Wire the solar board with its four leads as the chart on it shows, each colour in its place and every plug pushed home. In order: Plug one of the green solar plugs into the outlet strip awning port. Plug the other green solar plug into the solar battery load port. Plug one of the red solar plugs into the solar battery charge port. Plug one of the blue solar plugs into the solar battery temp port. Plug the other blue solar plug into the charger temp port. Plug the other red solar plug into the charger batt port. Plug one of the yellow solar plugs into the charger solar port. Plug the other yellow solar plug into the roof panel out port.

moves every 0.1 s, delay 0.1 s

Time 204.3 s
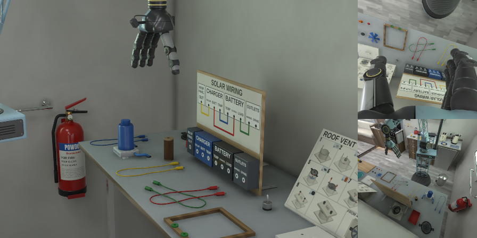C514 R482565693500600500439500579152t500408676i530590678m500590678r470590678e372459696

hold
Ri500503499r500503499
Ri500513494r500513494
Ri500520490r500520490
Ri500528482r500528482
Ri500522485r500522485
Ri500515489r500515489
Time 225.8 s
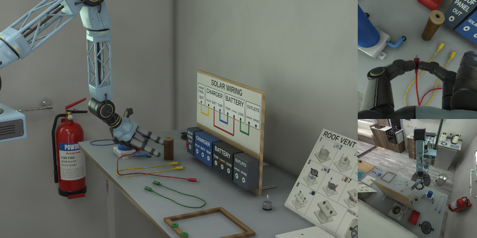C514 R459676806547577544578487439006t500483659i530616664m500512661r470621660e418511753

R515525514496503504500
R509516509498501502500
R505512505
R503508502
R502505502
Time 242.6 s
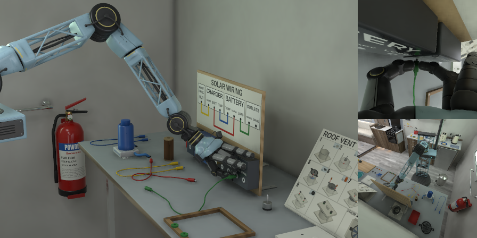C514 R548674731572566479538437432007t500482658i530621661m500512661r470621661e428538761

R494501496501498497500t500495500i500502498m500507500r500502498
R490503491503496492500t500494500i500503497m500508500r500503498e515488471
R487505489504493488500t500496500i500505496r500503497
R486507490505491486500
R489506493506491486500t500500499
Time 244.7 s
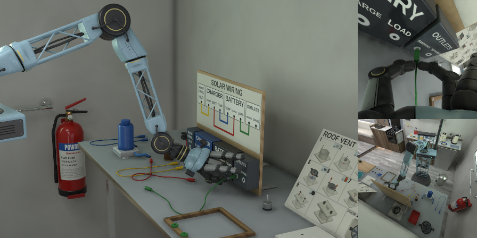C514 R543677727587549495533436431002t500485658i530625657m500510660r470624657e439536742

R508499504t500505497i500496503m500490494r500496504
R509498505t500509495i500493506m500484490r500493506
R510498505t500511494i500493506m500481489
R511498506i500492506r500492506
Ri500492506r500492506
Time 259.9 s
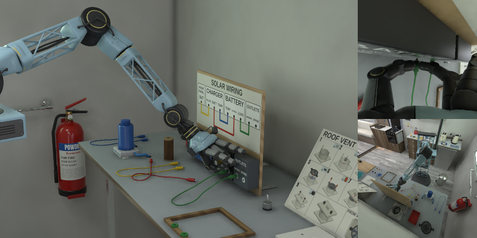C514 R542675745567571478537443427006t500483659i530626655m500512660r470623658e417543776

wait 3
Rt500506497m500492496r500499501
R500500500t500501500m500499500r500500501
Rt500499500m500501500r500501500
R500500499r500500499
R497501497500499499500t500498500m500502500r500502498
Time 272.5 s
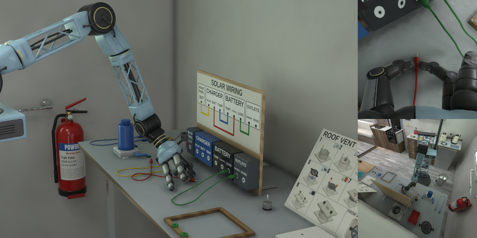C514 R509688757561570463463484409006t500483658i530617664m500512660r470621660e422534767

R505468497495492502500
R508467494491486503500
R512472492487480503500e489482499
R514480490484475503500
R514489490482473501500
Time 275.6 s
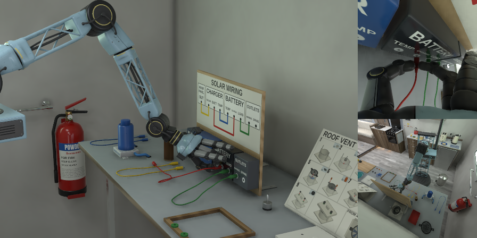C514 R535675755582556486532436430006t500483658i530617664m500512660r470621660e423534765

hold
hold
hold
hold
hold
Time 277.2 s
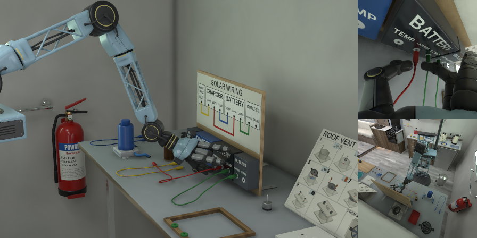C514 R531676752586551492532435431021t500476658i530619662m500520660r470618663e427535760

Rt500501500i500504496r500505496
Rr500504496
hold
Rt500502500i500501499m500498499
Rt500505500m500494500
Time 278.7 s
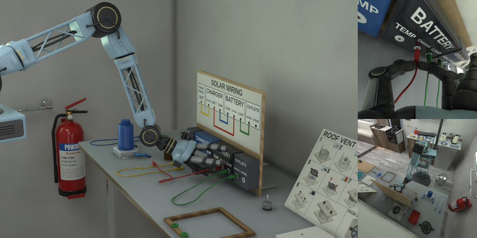C514 R531677752587550495533436431001t500485658i530624657m500509661r470620661e428535759

R510498505t500511493i500493506m500482488r500497502
R511498506i500492506m500480488r500494505
R512498506i500492506r500493505
R510500504i500492506r500495503
Ri500492505r500496503
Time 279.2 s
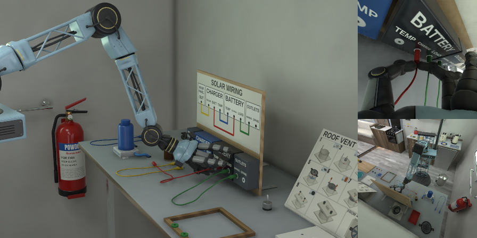C514 R532677753587550495533436431001t500485657i530615664m500509660r470612668e428536759

Ri500492505r500494504
Ri500492505r500493504
Ri500493504m500481489r500497502
R506499502t500506496i500501500m500488492r500505497
R503499501t500497500i500512492m500502498r500513491
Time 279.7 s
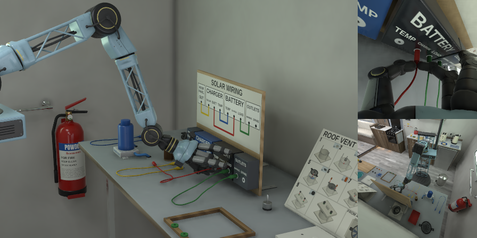C514 R532677753587550495533436431001t500485657i530604671m500509660r470605672e428536759

R502500500t500491501i500516489m500512500
R500500500t500490502i500515489m500514501r500514489
Rt500489503i500510492m500513502r500513489
Rt500493502i500507495m500506501
Rt500498500m500501500r500505496
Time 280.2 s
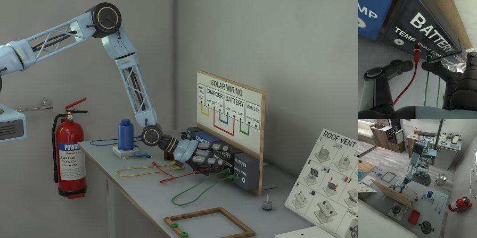C514 R533677753587549495533436431024t500476658i530622659m500523660r470621660e429535759

Rr500503497
hold
hold
R493493503t500499500m500502500
R485486507
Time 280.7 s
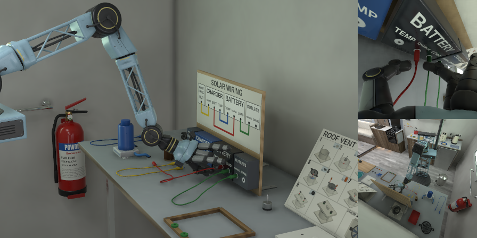C514 R532677753587549495533436431025t500475657i530625657m500523660r470625657e428535759

R475479512
R468477517501501501500
R466475530502501502500
R467474543503501503500
R469474552503502503500e461473522
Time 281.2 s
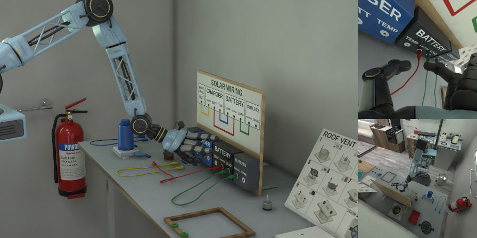C514 R518666763586551496534438429028t500474657i530625657m500525660r470625657e416521764

R470474555503502503500e459476522
R471474556503502504500e459477519
R471474555504501504500e461478515
R471474555504501504500e462480514
R471476555503501504500e465483512
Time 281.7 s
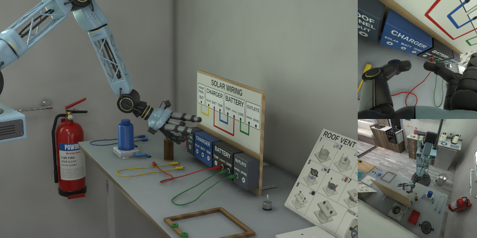C514 R502652790583556498535445425028t500474657i530625657m500525660r470625657e396509773

R472480557503501504500
R472486558504501504500
R471493559504501504500
R471499559504501504500
R472506559504500504500
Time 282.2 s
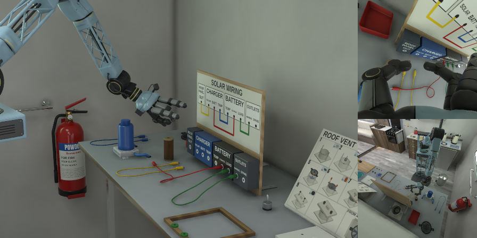C514 R487645820579562500537452421028t500474657i530625657m500525660r470625657e383506778

R473510560504500504500
R474512559504500504500
R474513559504500505500
R474513558504500505500
R474513558504500504500e498525516
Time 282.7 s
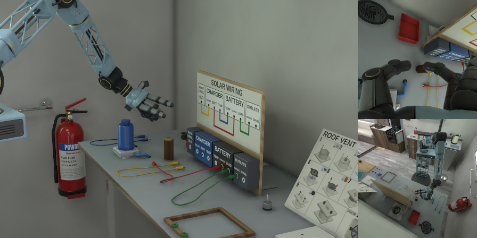C514 R472651850573568503540461417028t500474657i530625657m500525660r470625657e383516785

R473514559504499504500e496527518
R472514559505498505500e498528517
R471517556506497506500e500527514
R471522550507496507500e501526512
R469530539508492509500
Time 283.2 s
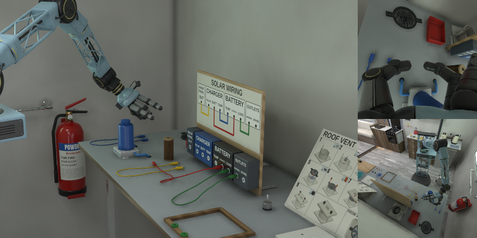C514 R457659879567574509544471415028t500474657i530625657m500525660r470625657e382530794

R470536526509489511500
R479536513508490510500
R490532507505492508500
R497524505503495504500
R502516502
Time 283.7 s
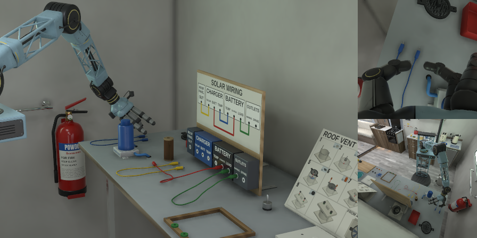C514 R446676891553581526559487420028t500474657i530625657m500525660r470625657e386538795

R503509501501499501500
R503505501
R502503500
R500502499
hold
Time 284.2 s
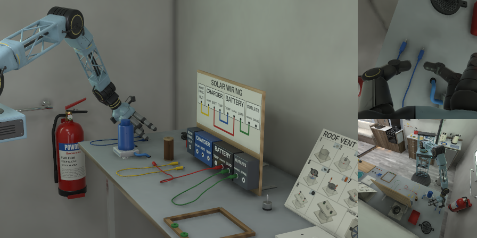C514 R447680891551581527560489421028t500474657i530625657m500525660r470625657e387540795

hold
R504503500
R508506500
R512510500
R514511501
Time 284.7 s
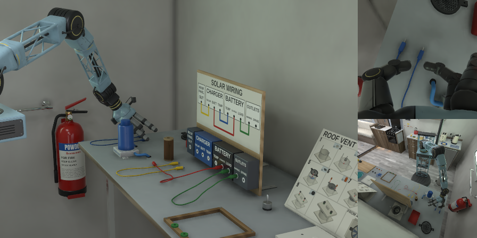C514 R449682891551581527560489421028t500474657i530625657m500525660r470625657e389543795

R513512502
R512513502500501500500e503515502
R509511501e500512503
R506508501e500509502
R504505500e501506501
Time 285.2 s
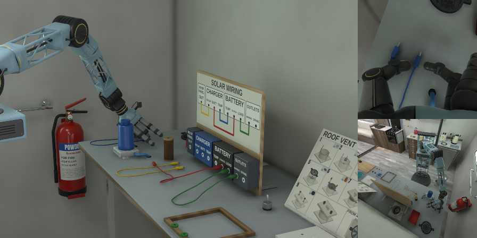C514 R455688892551582526559489420028t500474657i530625657m500525660r470625657e392550796

R503503501e502505500
R501502501
hold
hold
R501500500t500502501m500498500
Rt500505501m500495500
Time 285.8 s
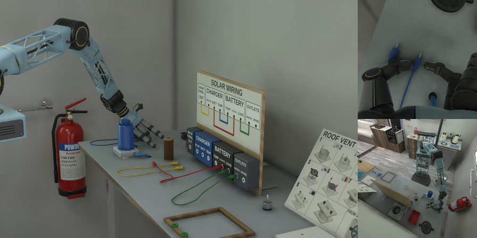C514 R456689893551581527559489420028t500474657i530625657m500525660r470625657e392552796

hold
Rt500504500m500495500
Rt500503500m500495500
Rt500503500m500495500
Rt500503500m500495500
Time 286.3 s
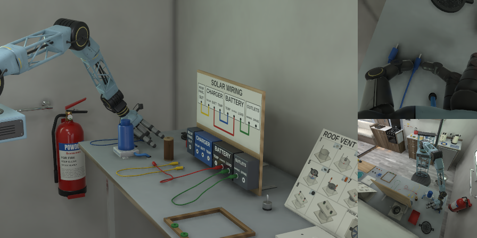C514 R456689893551581527559489420016t500479658i530625657m500518660r470625657e392552796

Rt500504500m500495500
Rt500504500m500495500
Rt500504500m500501500
Rt500501499i500499501m500497498r500499501
Rt500503497i500496504m500491495r500494505
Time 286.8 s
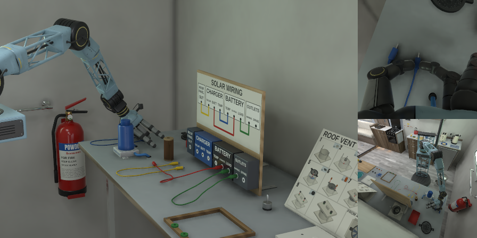C514 R456689893552581527559489420008t500483659i530625657m500514661r470625657e392552796

Rt500506495i500493506m500485491r500493506
Rt500507495i500492507m500486492r500493506
Rt500507496i500490508m500487493r500492506
Rt500505498i500492506m500492496r500492506
Ri500503497m500491496r500507494
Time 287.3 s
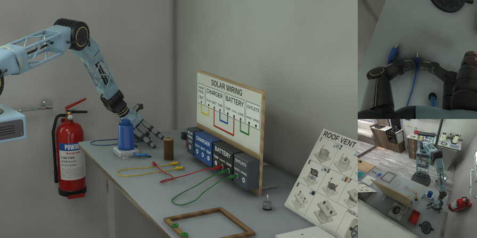C514 R456689893552581526559488420007t500483658i530614666m500512660r470618663e392552796

R500500500i500503497
Rt500505497i500503497
Ri500508494r500506494
Ri500508493r500502498
Ri500508493
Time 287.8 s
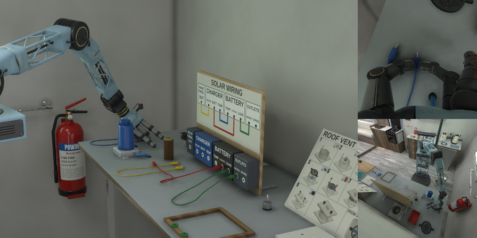C514 R456689893552581527559489420006t500483658i530619662m500512660r470626656e392552796

Ri500503497r500499501
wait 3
Rt500502499m500497498r500498502
Rt500504498i500500499m500494497r500494505
Rt500505498i500496504m500492496r500493506
Ri500493506r500493506
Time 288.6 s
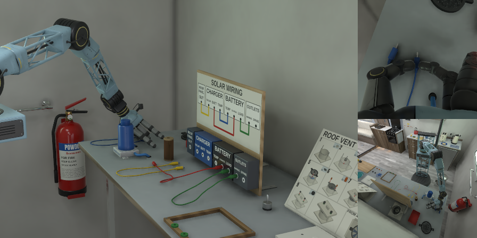C514 R456689893552581527559489420006t500483658i530618663m500512660r470621660e392552796

Ri500493505r500492506
Ri500493505r500492506
Rt500506497i500494504m500491495r500492506
Rt500507496i500493504m500490494r500492505
Ri500504497m500489494r500507494
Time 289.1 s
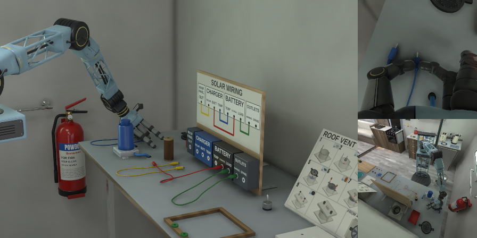C514 R456689892552581526559488420006t500483658i530608670m500513660r470615665e392552796

Ri500509494r500509493
Rr500509493
Ri500508494r500508493
Rr500503497
Ri500504497
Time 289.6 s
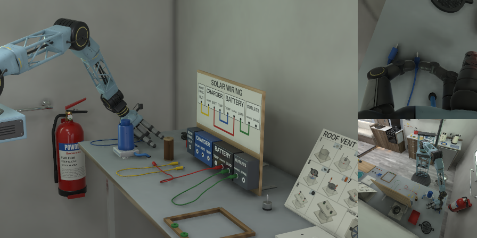C514 R456689893552581527559488420006t500483658i530619662m500513660r470624658e392552796

Ri500504497r500503497
hold
hold
hold
R500490500
R500478500501500499500
